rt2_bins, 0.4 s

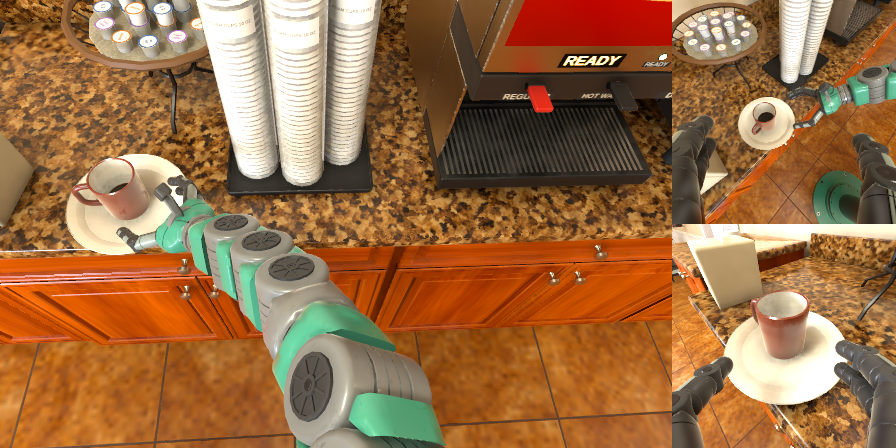R 572 347 94, 19 87 -46, 98 -21 0, 98, tips 0 -58 145, 12 57 147, -12 57 147. L 417 446 376, 65 -24 -72, -35 -94 -1, 126, tips 0 75 145, 12 -74 147, -12 -74 147. Camera 345 -68 731, 46 18 -87, 42 -91 4

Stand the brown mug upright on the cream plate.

0 122 97 160 92 135 127 56 128 128 128 128 128 128 128 128 128 128 128 128 128 128 128 0 128 128 128 128 128 128 128 128 128
